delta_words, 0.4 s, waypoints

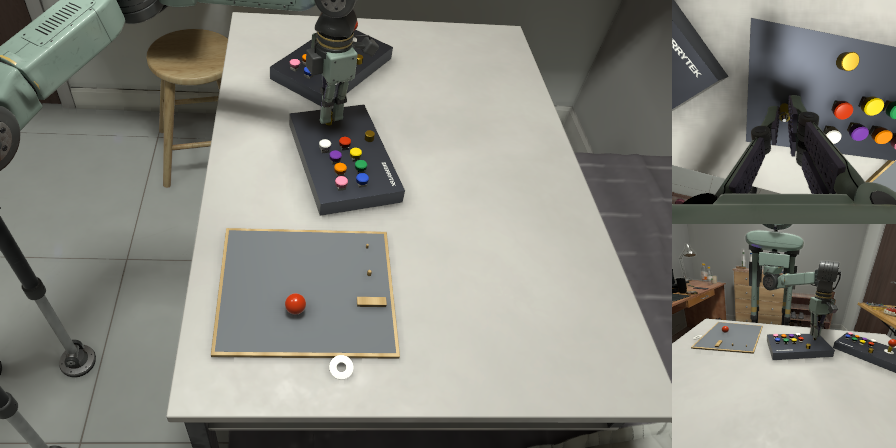R 37 719 901, 0 100 0, 42 0 -91, 10. Camera 789, 5 76 65, 100 -7 0

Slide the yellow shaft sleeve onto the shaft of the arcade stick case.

R down 5 tipaway 0 close 3
